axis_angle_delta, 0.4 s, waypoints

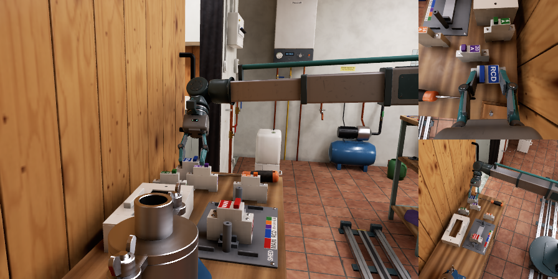R 851 56 63, -6 65 -76, 100 9 -1, 44. Camera 629 918 309, 19 -96 -21, -98 -20 2

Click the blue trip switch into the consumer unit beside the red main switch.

position: -0.3 0.6 6.1; gripper: 3.3
